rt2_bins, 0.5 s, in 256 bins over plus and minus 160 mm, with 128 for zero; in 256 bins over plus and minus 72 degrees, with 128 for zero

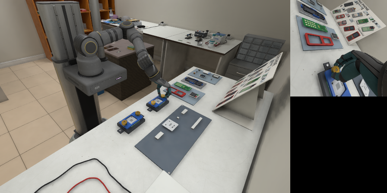R 471 182 841, 0 0 -100, 87 50 0, 17, tips 11 24 104, 20 52 105, 6 54 106. Base. Camera 830 -397 1315, -52 62 -59, 74 67 4

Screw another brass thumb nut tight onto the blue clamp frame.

0 128 128 127 128 128 112 251 128 128 128 128 128 128 128 128 128 128 128 128
